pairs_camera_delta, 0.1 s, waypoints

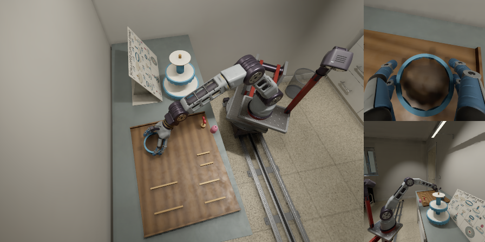R -158 118 1029, -56 64 52, -47 -77 44, 108, tips 18 -65 149, 18 59 149, -18 68 147, -18 -67 147. Base. Camera 1001, -1 -50 -87

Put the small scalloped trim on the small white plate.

position x=-1 y=-10 z=-19 rotation rx=+0.3 ry=+0.2 rz=+0.1 grip=-4 thumb thumb_x=+0 thumb_y=+2 thumb_z=+0 index index_x=+0 index_y=-3 index_z=+0 middle middle_x=+0 middle_y=-12 middle_z=+2 ring ring_x=+0 ring_y=+12 ring_z=+2 | base forward=+0 left=+0 turn_left=+0.0
